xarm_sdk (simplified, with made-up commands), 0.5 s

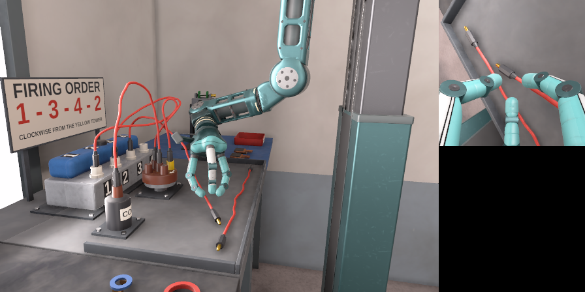R 250 125 861, -19 49 -85, 29 -80 -53, 31, tips 0 -24 152, 21 12 152, -21 12 152. Base. Camera 98 814 1130, 19 -96 -22, -98 -19 2
arm.set_servo_cartesian([250.3, 124.8, 861.2, -148.3, 0.5, 20.3])
arm.set_gripper_position(179)
arm.move_thumb(0.0, -23.7, 152.4)
arm.move_index(20.7, 12.0, 152.4)
arm.move_middle(-20.8, 12.0, 152.2)
base.move(0.0, 0.0, 0.0)

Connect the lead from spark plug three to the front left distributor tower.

arm.set_servo_cartesian([233.5, 154.6, 834.3, -144.6, 0.5, 26.4])
arm.set_gripper_position(181)
arm.move_index(20.8, 11.6, 152.5)
arm.move_middle(-20.9, 12.3, 152.4)
base.move(-0.1, 0.0, 0.0)
